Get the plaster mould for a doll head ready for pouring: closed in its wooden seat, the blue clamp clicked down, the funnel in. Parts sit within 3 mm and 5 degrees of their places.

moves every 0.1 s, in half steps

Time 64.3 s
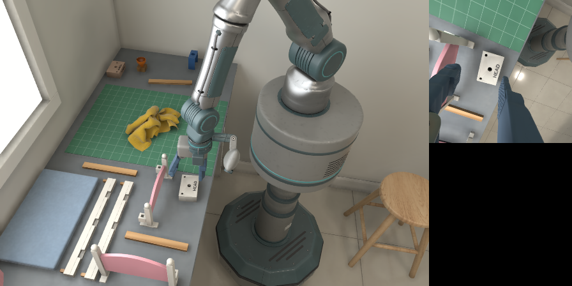C548 R496723415500600501600500493072e527570437

R502548500
R502528500
R502512502
hold
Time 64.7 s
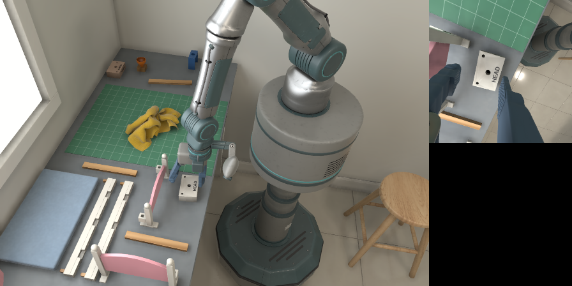C548 R496729415500600500600500493072e523575434

hold
R502498500
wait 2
R502504502
R502512504
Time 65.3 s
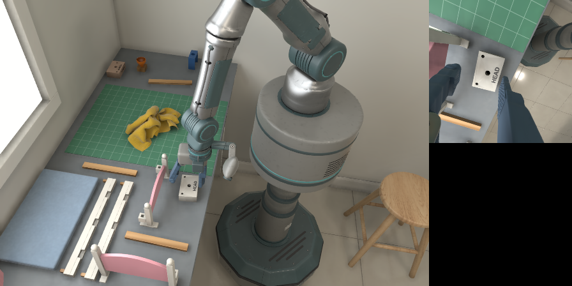C548 R496730415500600500600500493072e522576434

R502522506
R500528506498498500500
R502530504
R502528500
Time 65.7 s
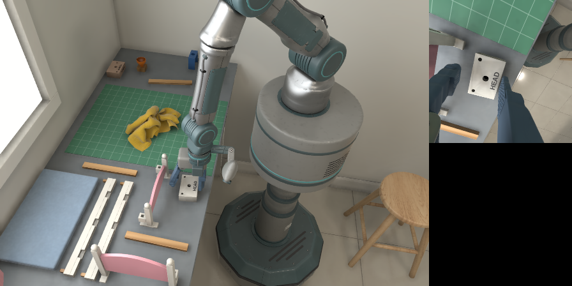C548 R496736416500600500600500493072e518580432

R502520500
R502512500500500500491
R500506502
R496502500
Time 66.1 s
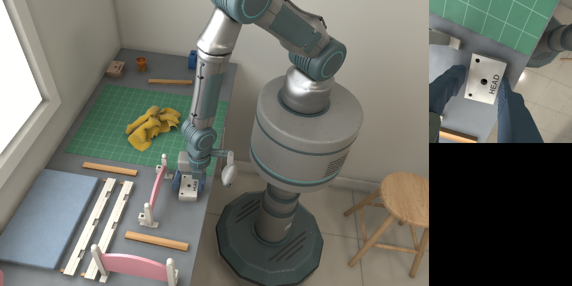C548 R495739416500600500600500493063e516583431

R496498500
hold
hold
R502498500500500502485
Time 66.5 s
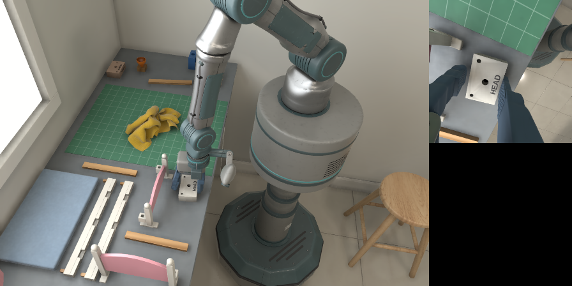C548 R495739416500600500600500493059e516583431

hold
hold
hold
hold
R502498502500500500490
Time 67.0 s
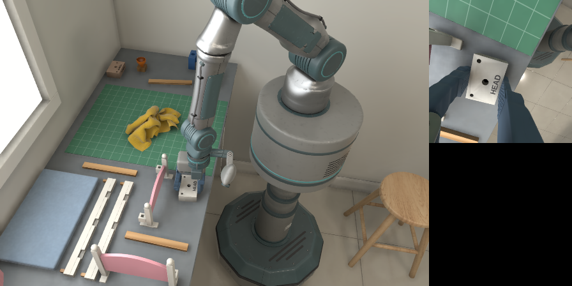C548 R495739416500600500600500493055e516583431

hold
hold
hold
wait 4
R502484500
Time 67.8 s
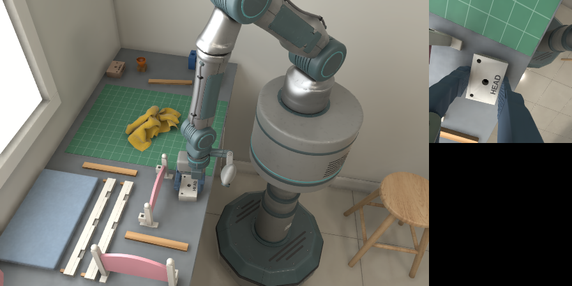C548 R495739416500600500600500493055e516583431

R502466500
R502436500
R502412504
R499394516
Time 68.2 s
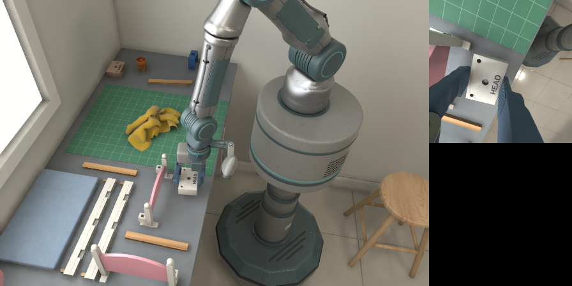C548 R495727416500600499600500493055e523574436

R498394536
R498408570502502500500
R496430600
R496460623500504500500
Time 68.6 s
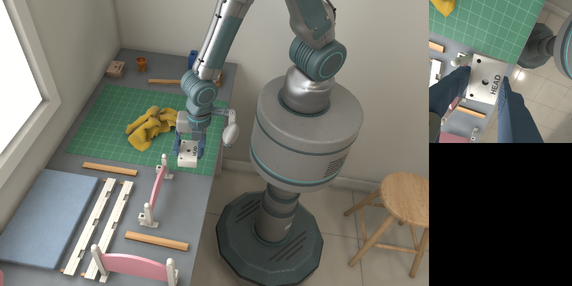C548 R494708430499600499600501493055e535560452

R500482634
R503496638502502500500
R506498638504502500500
R509498638504504500500
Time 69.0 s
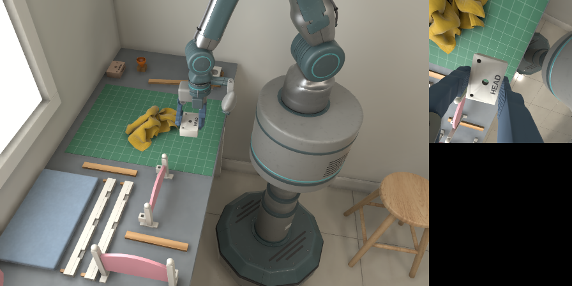C548 R494706459500600498600500491055e536557468

R512498638
R515500637
R516500637504502500500
R519500635504504500500
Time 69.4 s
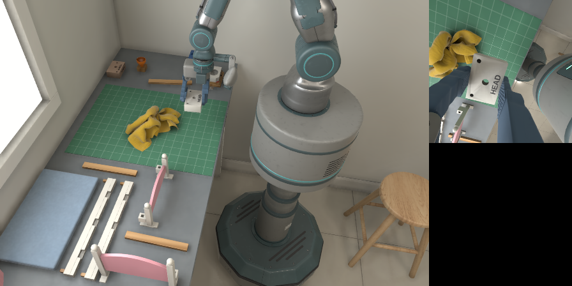C548 R496706484500600498599500489055e537556483

R522498634
R526498636502502502500
R526500636502504502500
R530500635504504499500
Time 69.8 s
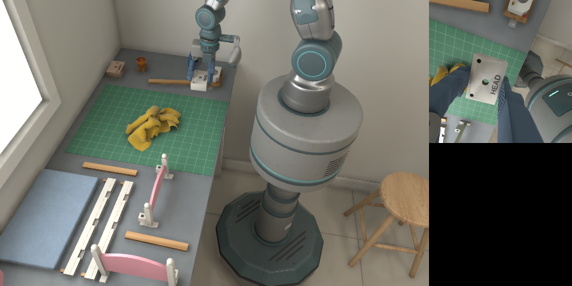C548 R501706517499600498599501487055e540557497

R532500635
R536506636504502499500
R538516634
R536534624502504500500
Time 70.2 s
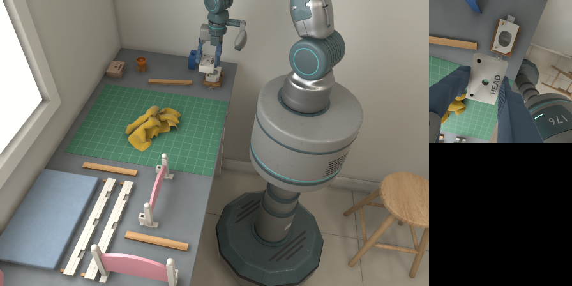C548 R507707542500600499599500485055e543561513

R534554606
R526566575
R516566546
R507552519
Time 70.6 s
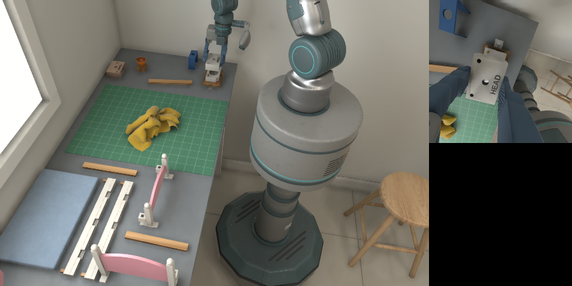C548 R514720562500600499599500484055e540571529

R503534504
hold
R500502498
hold
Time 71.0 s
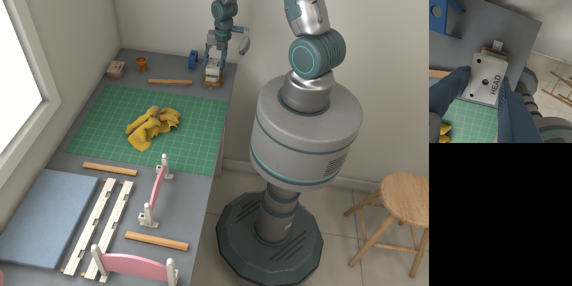C548 R514724563500600500599500484055e538574531

hold
hold
hold
R500498498
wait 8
R502498500
R503500504
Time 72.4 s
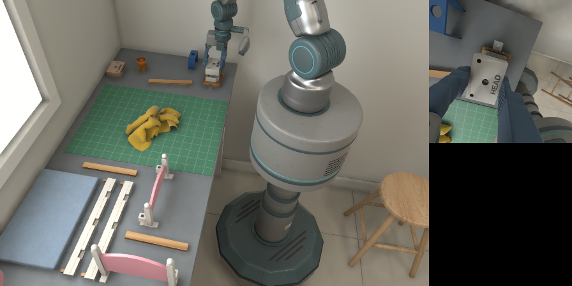C548 R514725563500600500599500484055e538574532

R503502508
R503504506
R502504502502500500500
R502506500
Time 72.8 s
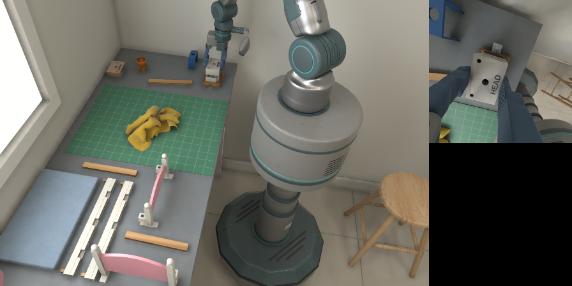C548 R514726565500600500599500484055e538575533

R502508498
R502508498
R500508498
R500508498
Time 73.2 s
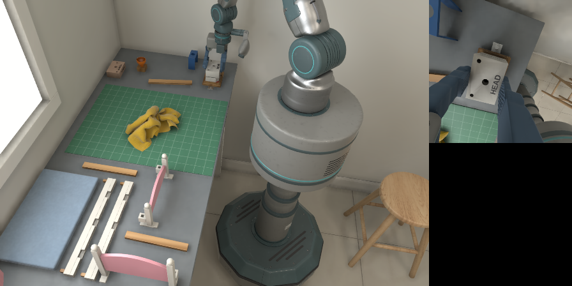C548 R514729564500600500599500484055e537577534

R502506498
R502502498
hold
hold
R502498498
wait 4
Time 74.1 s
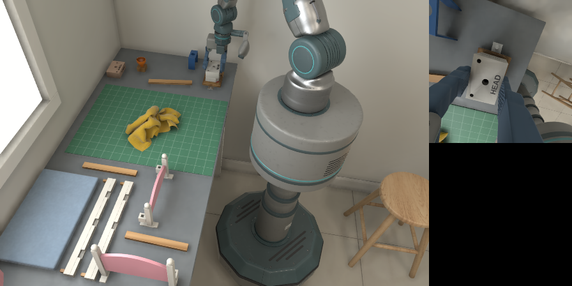C548 R514729564500600500599500484055e536577534

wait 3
R500498500500500500514
hold
hold
R502498498
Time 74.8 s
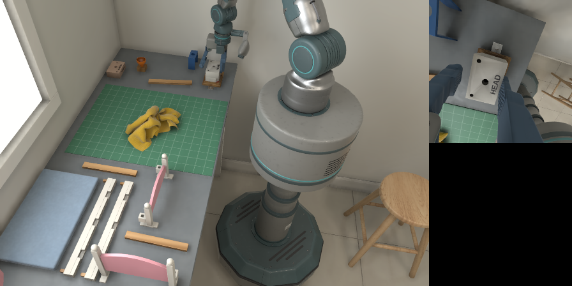C548 R514729564500600500599500484069e536577534

hold
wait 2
R504496497
R508494497
R506484499
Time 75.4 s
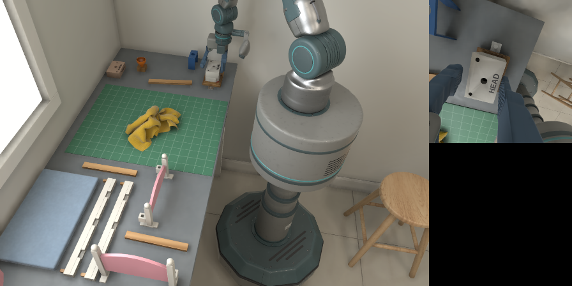C548 R515729564500600500599500484069e537577534

R502470500500502500510
R493450497500508500500
R485438495500516500500
R464448495500536500500
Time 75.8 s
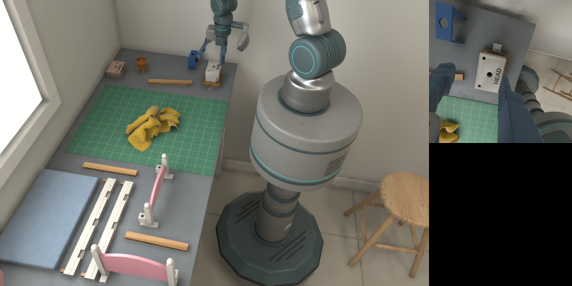C548 R512718564500600501597500475079e540571529

R444468497500560500500
R426488505500582500500
R420496513500596500500
R424498528500604500500
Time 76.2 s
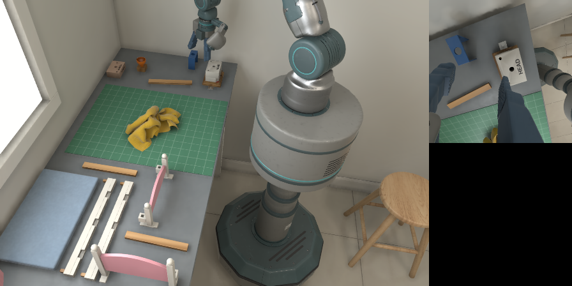C548 R497716566501600500563499423079e534572526

R431498542501604501500
R441498554501600503500
R452500560501592503500
R467506552502570502500
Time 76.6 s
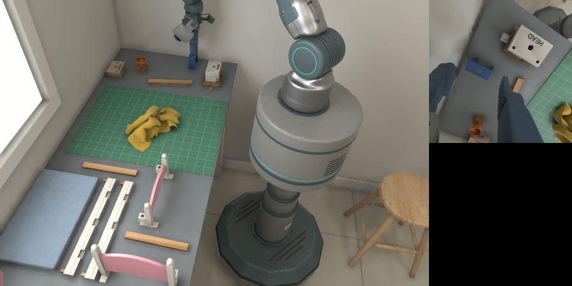C548 R484716577501600500498500400079e528580531

R480516537502546502500
R491520519502524502500
R499520506
R502512500
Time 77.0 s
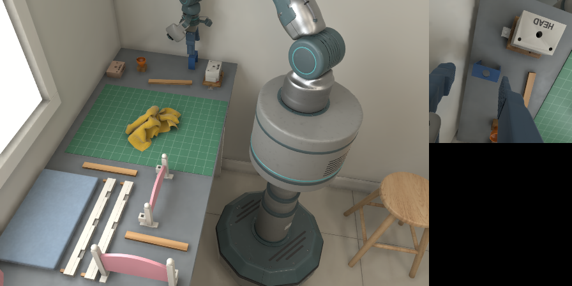C548 R482721581500600500482500402079e526585534

R502506498500500500500
hold
hold
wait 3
R504496499
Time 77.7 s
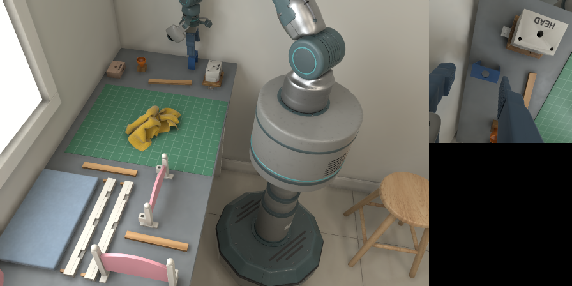C548 R482721581500600500482500402079e526586535

hold
hold
hold
R502504500
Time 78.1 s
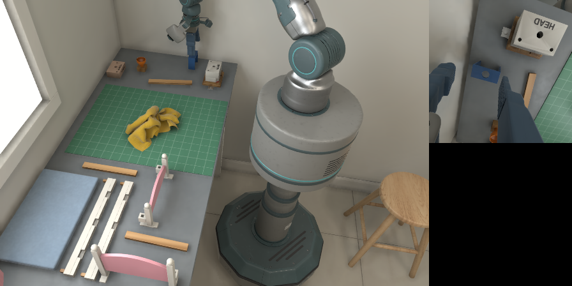C548 R483721581500600500482500402079e526585535

R502514500500500502500
R502526500
R502534498
R502536498
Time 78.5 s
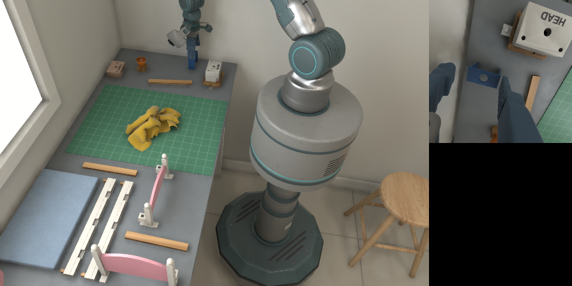C548 R483727581500600500482500402079e524589537

R502532500
R502524500
R502514500500500500491
R502506502
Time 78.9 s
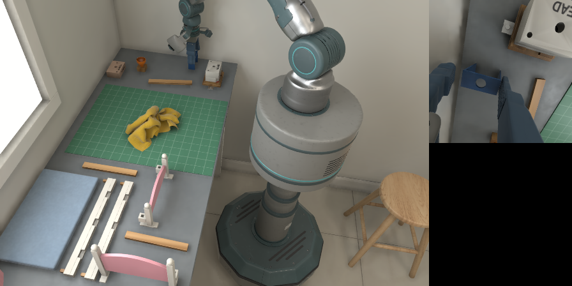C548 R483732581500600500482500402079e523592539

R503500504
hold
hold
R500498500500500500483
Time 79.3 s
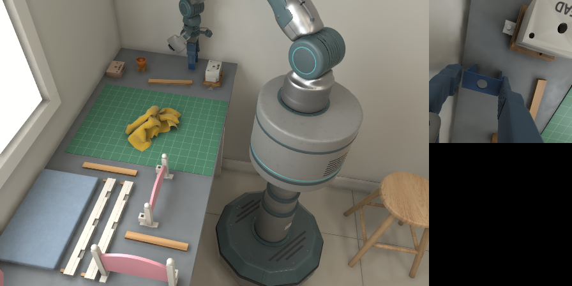C548 R483732582500600500482500402066e523593539

hold
hold
hold
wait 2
R504486497500498502500
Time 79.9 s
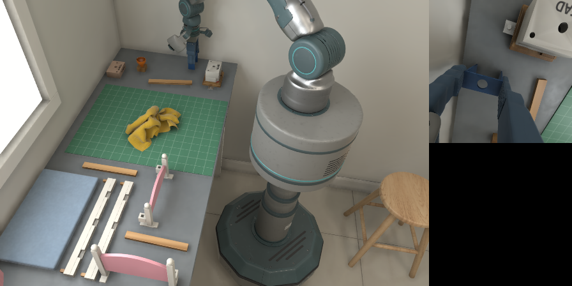C548 R483732582500600500482500402063e523593539

R506470497500494502500
R515440493500480502500
R528420485500462502500
R546408475500440504500
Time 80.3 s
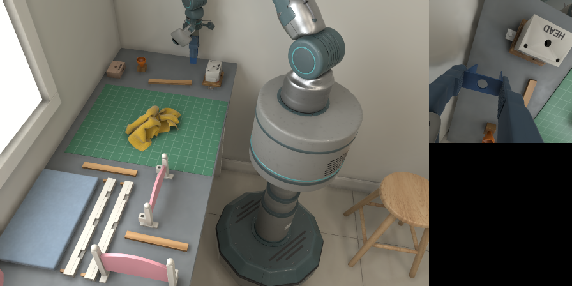C548 R486722581498600500498500400063e528584535

R559414469498420504500
R568436465498408504500
R570462464496404505500
R572484461494402504500
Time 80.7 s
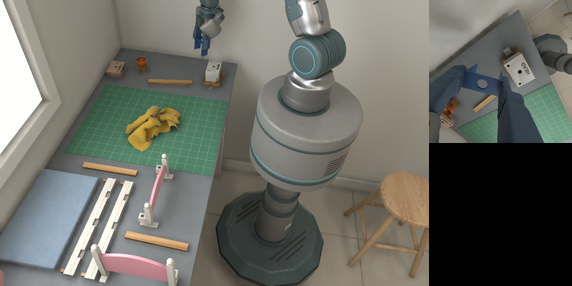C548 R497709575495600498551501414063e540570528

R570494462493402502500
R563500465494412503500
R554502469496426501500
R538512478497448499500
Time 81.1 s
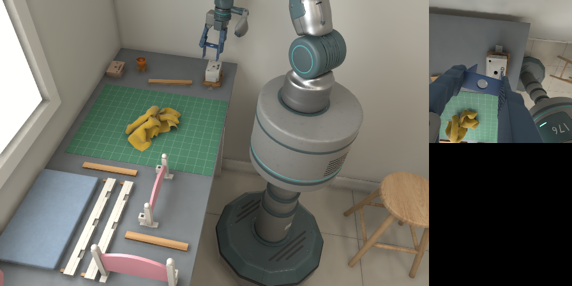C548 R512708567496599490595501470063e546567527

R523524487498470501500
R511528493500488500500
R504520499500496500500
R500510498
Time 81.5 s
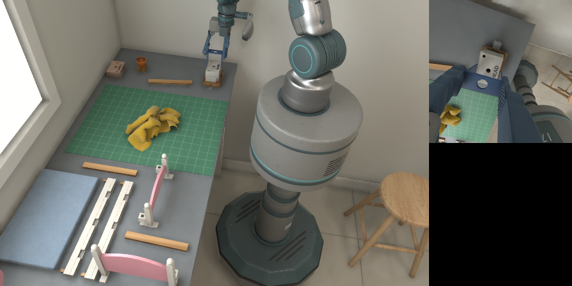C548 R515714565498599489599500484063e545569530

hold
hold
hold
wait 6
R500502500
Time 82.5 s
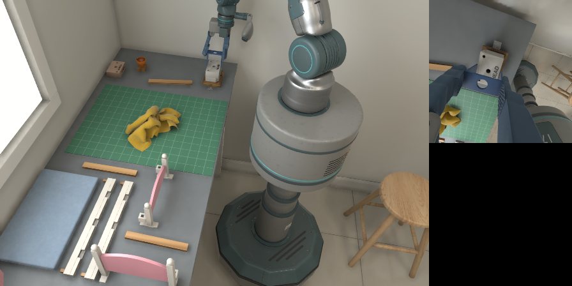C548 R515714565498599489599500484063e545570530

R500506500500502500500
R500508500
R500508498
R502510498
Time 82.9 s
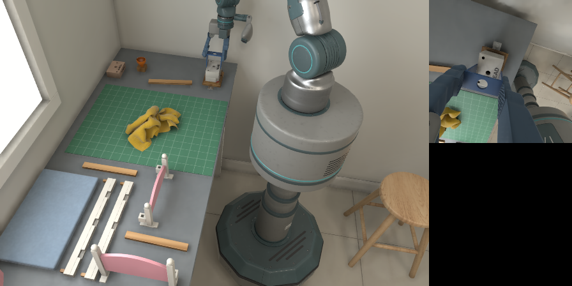C548 R515716565498599489599500483063e544571532

R502510498
R502508498
R500508498
R500508498
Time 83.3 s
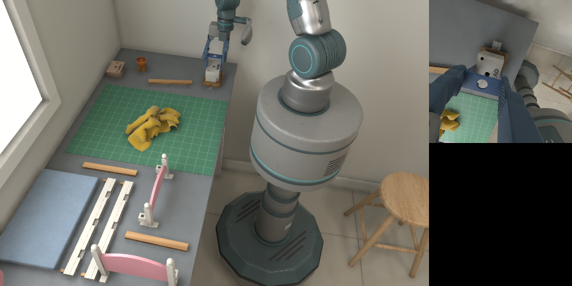C548 R515719565498599489599500483063e543572533

R502510498
R502510498
R502510498
R500508500
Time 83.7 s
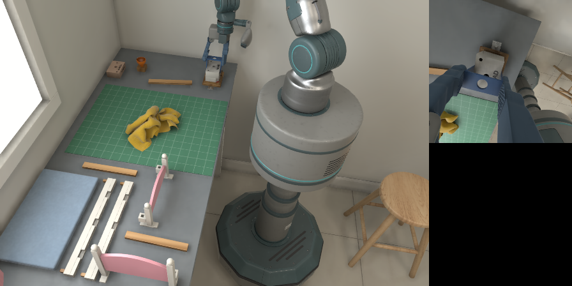C548 R515721565498599489599500483063e542574534

R500508500
R502508498
R502510498
R502510498
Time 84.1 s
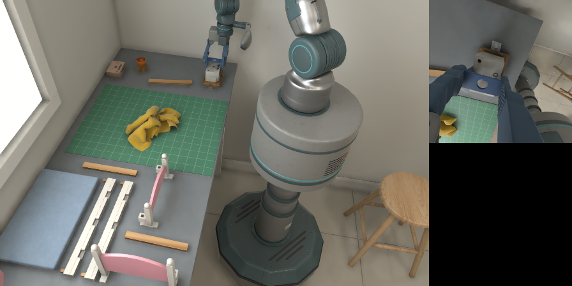C548 R515724565498599489599500483063e541576536

R502508498
R502508498
R500508498
R500510500
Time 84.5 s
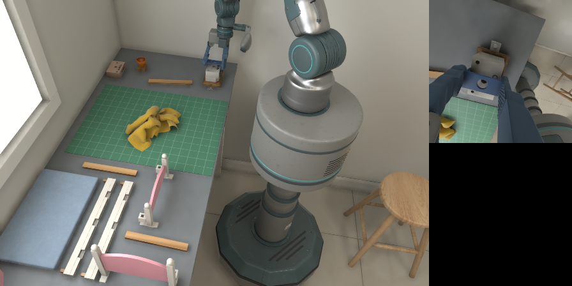C548 R515726565498599489599500483063e540577537

R502508500
R502504502
R502500502502500500500
R502500500508500499500
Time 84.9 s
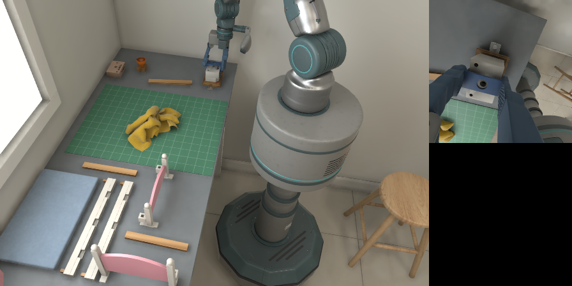C548 R515728566498599489599500483063e540578538

R501504496516500497500
R499506494518500497500
R499508494512500498500
R499504496
